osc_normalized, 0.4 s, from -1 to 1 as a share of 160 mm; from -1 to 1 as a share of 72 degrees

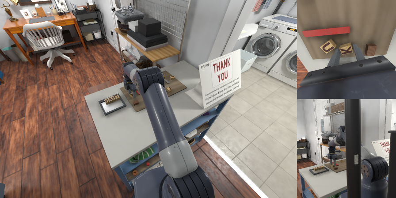R 686 118 34, 1 1 -100, -85 -53 -1, 44. Base. Head -12 47. Camera 20 137 688, 67 -14 -73, -21 -98 0

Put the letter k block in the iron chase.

[0.000, -0.002, 0.001, 0.000, 0.000, 0.000, 1.00, 0.000, 0.000, 0.000, 0.000, 0.000]
